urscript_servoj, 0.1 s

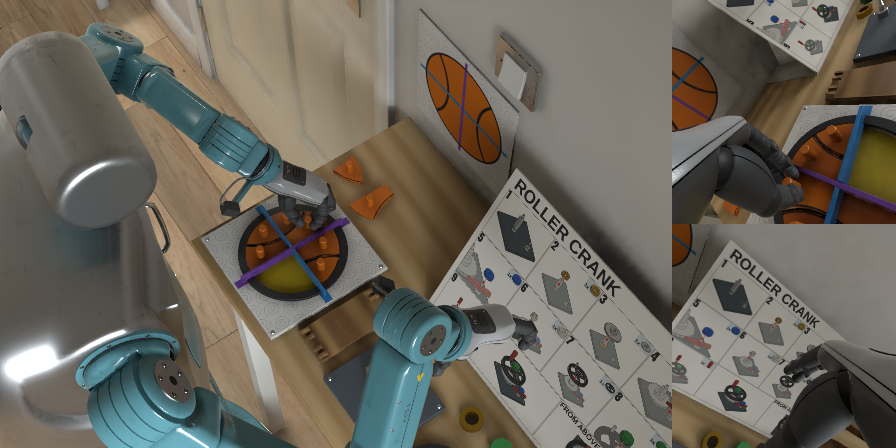R joints 41 28 -9 126 30 -115 26, 476 -263 234, 0 0 -100, 100 0 0, 96, tips 15 -12 123, 21 106 124, 4 106 125. L joints 30 45 -58 131 18 -74 50, 374 129 40, -1 -2 -100, -93 36 1, 6, tips 15 -36 124, 21 -56 126, 4 -57 125. Torso joints 331. Camera 130 -782 1576, 16 49 -86, 93 -37 -4
servoj([0.7159, 0.4906, -0.1614, 2.1970, 0.5313, -2.0102, 0.4463]) # right
rq_move(0) # right
set_thumb([0.015, -0.012, 0.123]) # right
set_index([0.021, 0.106, 0.124]) # right
set_middle([0.004, 0.106, 0.125]) # right
servoj([0.5305, 0.7892, -1.0175, 2.2934, 0.3140, -1.2957, 0.8651]) # left
rq_move(239) # left
set_thumb([0.015, -0.036, 0.124]) # left
set_index([0.021, -0.056, 0.126]) # left
set_middle([0.004, -0.057, 0.125]) # left
set_torso([0.331])

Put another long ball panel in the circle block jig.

servoj([0.5229, 0.7893, -1.0204, 2.2811, 0.3055, -1.2796, 0.8636]) # left
rq_move(255) # left
set_thumb([0.016, -0.040, 0.123]) # left
set_index([0.021, -0.054, 0.124]) # left
set_middle([0.004, -0.055, 0.124]) # left
